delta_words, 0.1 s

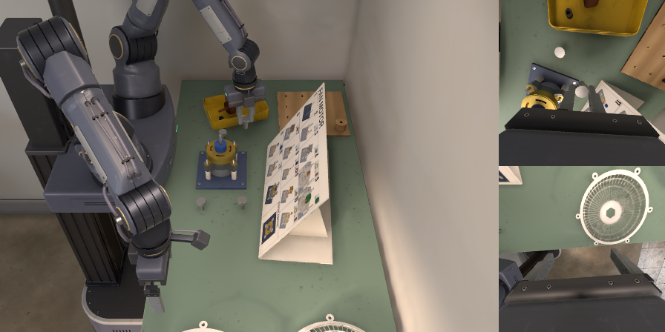R -171 830 484, 0 100 0, 0 0 -100, 110. L -15 962 1109, 1 100 0, 95 -1 30, 24. Base. Camera 1086, 0 73 69, 100 0 0

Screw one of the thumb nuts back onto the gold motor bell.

R right 0 L left 20 up 20 near 38 ccw 22 tipleft 1 close 24 B500500500
